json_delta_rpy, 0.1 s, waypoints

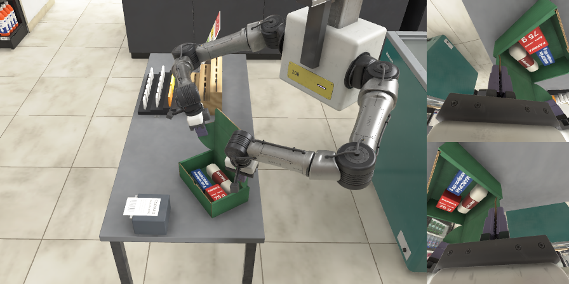R 451 -178 167, -21 17 -96, -65 -76 1, 2. L 489 90 168, -25 -11 -96, 43 -90 -1, 2. Base. Camera 1161 752 1108, -48 -59 -65, -77 63 0

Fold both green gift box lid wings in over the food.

{"right": {"position": {"x": 5.0, "y": 6.6, "z": 0.0}, "rotation": {"roll": 0.0, "pitch": 0.0, "yaw": 9.0}, "grip": 0.00}, "left": {"position": {"x": 2.6, "y": -7.1, "z": 0.0}, "rotation": {"roll": 0.1, "pitch": -0.5, "yaw": -9.0}, "grip": 0.00}, "base": {"forward": 0.2, "left": 0.2, "turn_left": 0.0}}
